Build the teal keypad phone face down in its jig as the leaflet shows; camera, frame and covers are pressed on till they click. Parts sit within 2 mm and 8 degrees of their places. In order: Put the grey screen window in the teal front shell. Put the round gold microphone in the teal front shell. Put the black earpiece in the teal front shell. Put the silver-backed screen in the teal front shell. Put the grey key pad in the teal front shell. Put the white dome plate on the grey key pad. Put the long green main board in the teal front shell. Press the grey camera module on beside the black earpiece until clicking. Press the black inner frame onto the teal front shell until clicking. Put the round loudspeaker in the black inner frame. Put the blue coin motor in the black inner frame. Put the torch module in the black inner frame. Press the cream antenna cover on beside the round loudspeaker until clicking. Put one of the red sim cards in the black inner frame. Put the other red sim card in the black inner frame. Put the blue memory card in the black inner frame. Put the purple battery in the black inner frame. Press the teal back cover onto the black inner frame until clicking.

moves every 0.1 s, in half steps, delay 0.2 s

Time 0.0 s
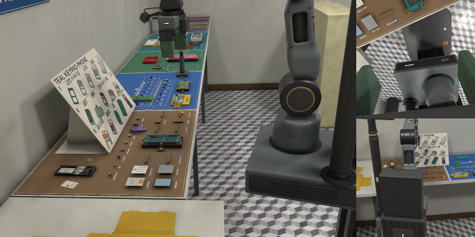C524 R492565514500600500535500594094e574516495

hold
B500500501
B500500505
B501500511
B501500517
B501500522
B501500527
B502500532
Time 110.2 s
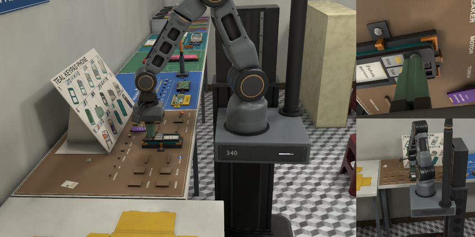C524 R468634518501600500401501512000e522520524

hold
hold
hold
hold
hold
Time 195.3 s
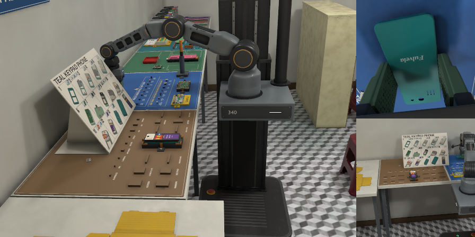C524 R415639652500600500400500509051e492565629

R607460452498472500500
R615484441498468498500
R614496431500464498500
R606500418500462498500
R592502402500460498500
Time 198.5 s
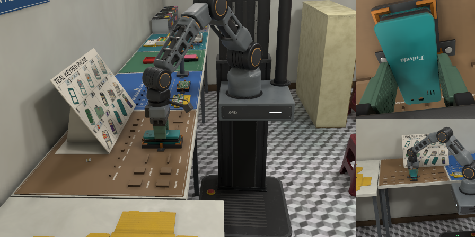C524 R477635518500600500489500401051e525537569

hold
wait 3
R500504500
R500508500
hold
hold
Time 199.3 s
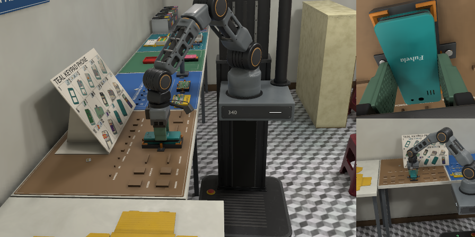C524 R477636518500600500489500401051e524538568

R500500500
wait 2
R500504500
R500508500
R500512500
R500518500500500500500
R500522500
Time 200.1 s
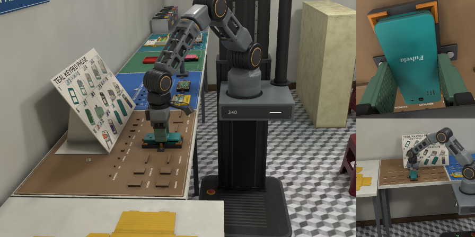C524 R477637518500600500489500401051e524538568

R500526500
R500530500
R500532500
R500534500
hold
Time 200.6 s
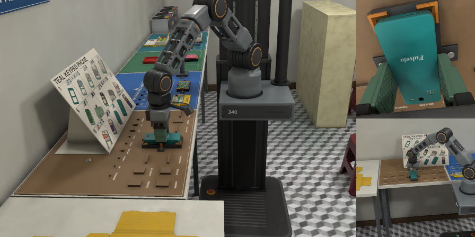C524 R477638518500600500489500401051e524539567

hold
R500528500
R500522500
R500518500
R500514500
hold
R500512500500500500510
R500512500500500500506
hold
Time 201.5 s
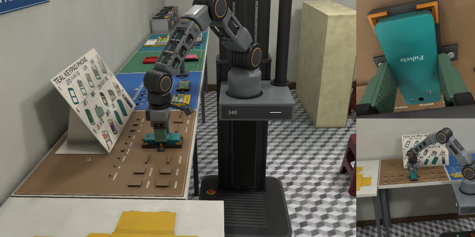C524 R477638518500600500489500401051e524539568

hold
hold
hold
R500500500
R500490500
R500480500
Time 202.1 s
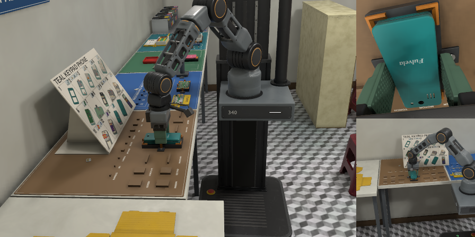C524 R477639518500600500489500401056e524539567

R500474500
R500478500
hold
R500496500
hold
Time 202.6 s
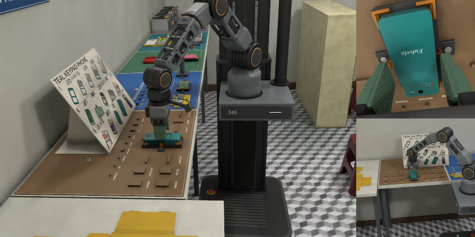C524 R477634518500600500489500401057e525537569

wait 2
R503480505500500500537
R511456512
R533434537
R556430560
R567438572
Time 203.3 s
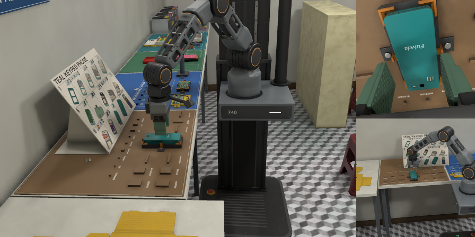C524 R478630519500600500489500401057e527534571

R562452565
R544468548
R530478532
R514490516
R505498505
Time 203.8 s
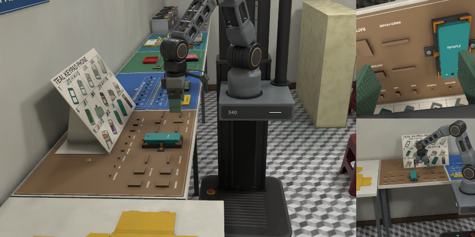C524 R492615534499600500489500401094e542521586

hold
hold
hold
hold
hold
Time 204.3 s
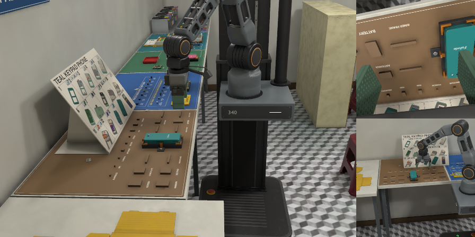C524 R494614536500600500489500401094e544520588

hold
hold
hold
hold
hold
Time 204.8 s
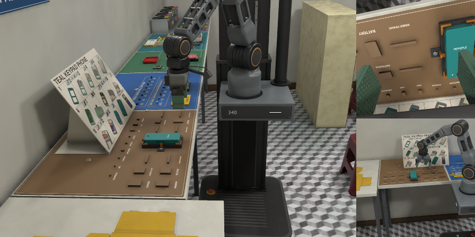C524 R494614536500600500489500401094e544520588

done
